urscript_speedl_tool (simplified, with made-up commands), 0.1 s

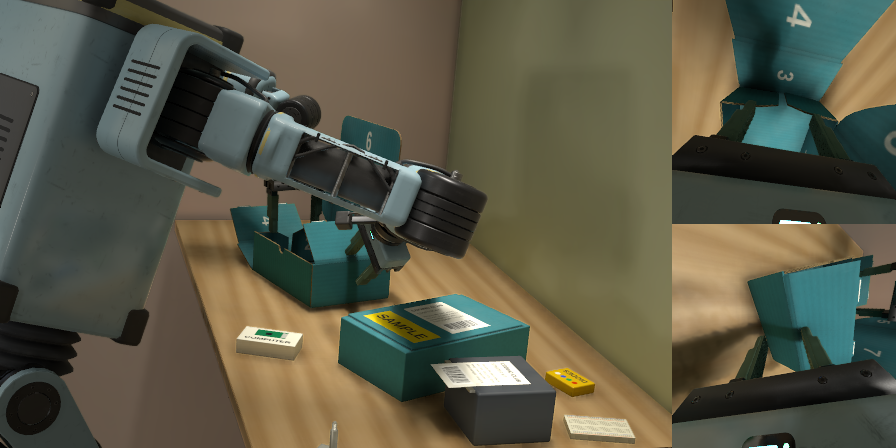R 75 560 1762, -34 71 62, -36 -70 61, 47. L -43 559 1984, 2 100 1, 89 -2 46, 76. Base. Camera 1444, 2 27 96, 100 -7 0

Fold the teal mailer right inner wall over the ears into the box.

right: speedl(in_tool([-0.001, 0.063, 0.061, 0.12, 0.05, 0.06]), a=5)
right: rq_move(155)
left: speedl(in_tool([0.000, 0.000, 0.000, 0.00, 0.00, 0.00]), a=5)
left: rq_move(78)
set_base([0.000, 0.000, 0.00])
